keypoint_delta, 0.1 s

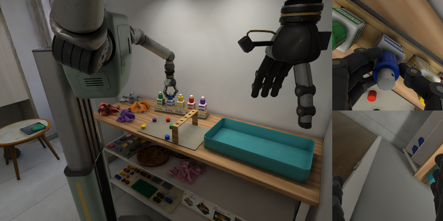R 227 159 371, 0 100 0, 0 0 100, 126, tips 0 -75 145, 23 74 147, 0 74 147, -23 74 147. L 11 535 1474, 0 100 0, 100 0 6, 30, tips 0 23 145, 23 -17 145, 0 -25 147, -23 -19 146. Base. Camera 670, -2 41 91, 100 5 0

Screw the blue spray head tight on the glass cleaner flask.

R500500500500500500500500500 L500500500486501494514501505t500500500i500498501m500501499r500498501 B500500500
